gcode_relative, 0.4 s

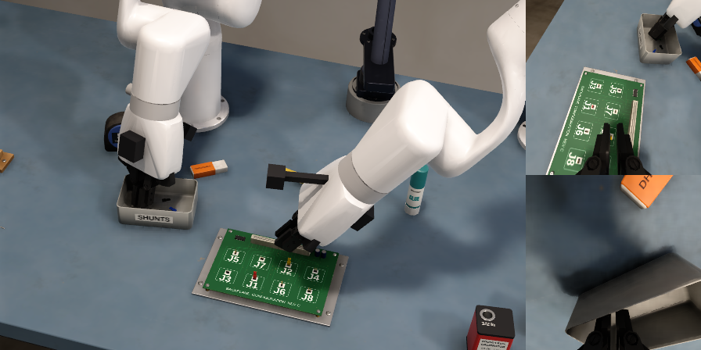R 322 -378 32, 20 -12 -97, 51 86 0, 5. L 439 -133 82, -6 -56 -83, -100 -1 8, 8. Camera 1351 -143 996, -75 -3 -66, -8 100 4

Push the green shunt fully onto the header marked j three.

T1 G91 G1 X0.0 Y0.0 Z0.0 A0.0 B0.0 C0.0 S0.0
T2 G91 G1 X23.4 Y-7.0 Z38.9 A4.2 B13.1 C39.5 S9.0
